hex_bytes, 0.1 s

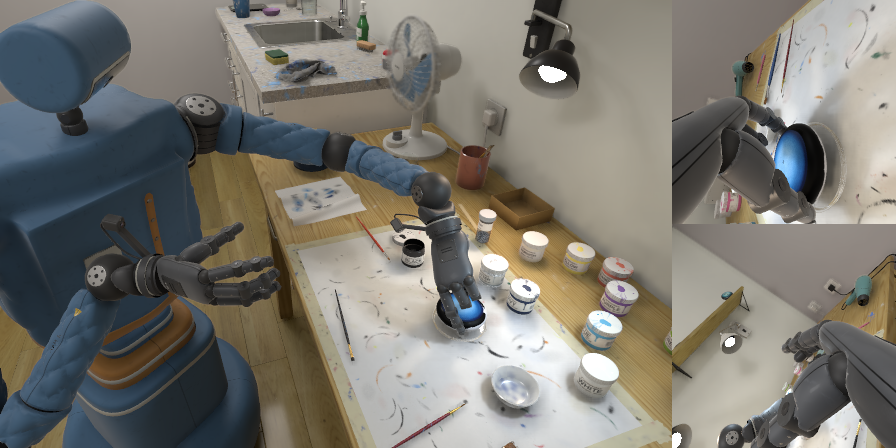R -131 402 494, 84 -14 52, 52 -3 -85, 96, tips 17 -13 122, 29 106 124, 6 107 125, -18 107 121. L 229 593 552, 47 87 -14, 18 6 98, 57, tips 18 3 124, 28 -95 126, 6 -45 64, -14 -43 56. Camera 1384, -1 59 81, 100 1 0

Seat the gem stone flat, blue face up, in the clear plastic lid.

8008008008008008000008008008008008008008008008008008008008077FB81780080080090F800800800800800800800800800800800800
